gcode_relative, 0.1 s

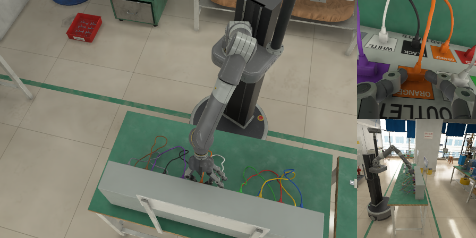R 691 264 986, 29 24 -93, -57 82 3, 30, tips 0 -28 175, 30 111 168, 0 25 178, -30 101 173. Base. Camera 1091 554 2471, -35 -35 -87, -64 77 -5

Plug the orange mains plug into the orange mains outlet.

G91 G1 X0.0 Y0.0 Z0.0 A0.0 B0.0 C0.0 S37.0
M100 (thumb) 0.0 -1.8 0.4
M100 (middle) 0.0 2.0 0.1
M100 (ring) 0.0 5.7 -4.3
